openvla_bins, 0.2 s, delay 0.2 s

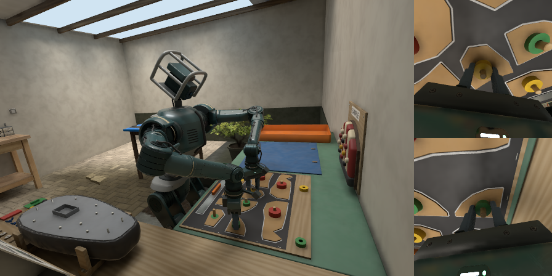R 113 328 812, 10 96 25, -18 26 -95, 33. L 227 257 1035, 9 96 26, -94 17 -31, 37. Base. Camera 559, -10 -96 -25

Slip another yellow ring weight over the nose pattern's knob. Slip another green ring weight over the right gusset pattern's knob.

128 128 128 128 128 128 111 128 128 128 128 128 128 124 128 128 128
